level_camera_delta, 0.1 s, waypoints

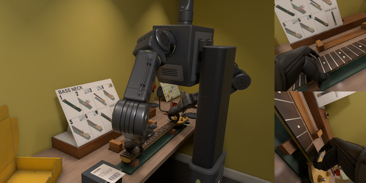R 249 504 1310, 17 90 40, -87 -5 49, 19, tips 11 18 104, 12 60 105, 6 38 52, -9 36 47, -18 35 43. L 6 520 940, 24 90 37, 84 0 -55, 34, tips 13 -8 105, 13 -71 106, 5 -38 53, -8 -36 47, -18 -35 43. Base. Camera 525, 1 24 97, 100 -3 0

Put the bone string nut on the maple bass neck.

R501502501499501500486t500501500i500499500m500499501r501499500l501499501 L500500501500500501485t501486499i501514499m500500500r500500500l501501501 B500500500
